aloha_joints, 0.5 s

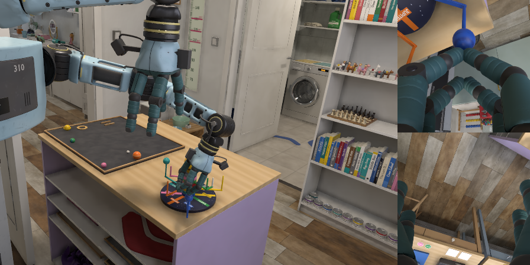R joints 128 4 -124 43 -43 100 121, 563 -93 1218, 0 0 -100, 0 100 0, 112, tips 19 -66 131, 19 66 131, -19 66 131, -19 -66 131. L joints 80 28 -94 49 -72 92 -36, 535 205 900, -35 -22 -91, 56 -83 -1, 0, tips 18 6 131, 19 -7 131, -19 -6 132, -19 6 131. Torso joints 723. Base. Camera 782 -605 1400, -25 90 -35, 95 29 9
[1.401, 0.481, -1.638, 0.856, -1.249, 1.611, -0.626, 0.00, 0.018, 0.006, 0.131, 0.019, -0.007, 0.131, -0.019, -0.006, 0.132, -0.019, 0.006, 0.131, 2.237, 0.068, -2.172, 0.753, -0.752, 1.740, 2.119, 1.00, 0.019, -0.066, 0.131, 0.019, 0.066, 0.131, -0.019, 0.066, 0.131, -0.019, -0.066, 0.131, 0.723, 0.000, 0.000, 0.000]

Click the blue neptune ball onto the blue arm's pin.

[1.368, 0.444, -1.643, 0.785, -1.256, 1.590, -0.668, 0.00, 0.018, 0.000, 0.129, 0.019, 0.003, 0.127, -0.019, 0.004, 0.127, -0.019, -0.003, 0.127, 2.212, 0.041, -2.175, 0.693, -0.755, 1.757, 2.097, 1.00, 0.019, -0.066, 0.131, 0.019, 0.066, 0.131, -0.019, 0.066, 0.131, -0.019, -0.066, 0.131, 0.723, 0.000, 0.000, 0.000]
